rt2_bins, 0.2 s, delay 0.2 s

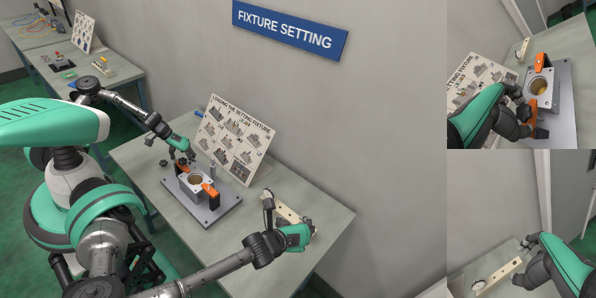R 436 -526 288, 59 49 -64, 64 -77 1, 44, tips 15 17 124, 24 76 125, 7 77 125, -10 40 66, -21 39 59. L 413 10 154, 0 0 -100, -62 79 0, 49, tips 15 -15 125, 24 -79 126, 6 -79 126, -10 -41 66, -22 -40 59. Base. Camera 8 -691 963, 50 53 -68, 73 -68 0

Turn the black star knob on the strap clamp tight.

0 128 128 128 128 128 128 137 128 128 128 128 128 128 128 128 128 128 128 128 128 128 128 128 128 128 127 127 206 133 128 126 128 128 130 128 128 130 128 128 128 128 128 128 128 128 128 128
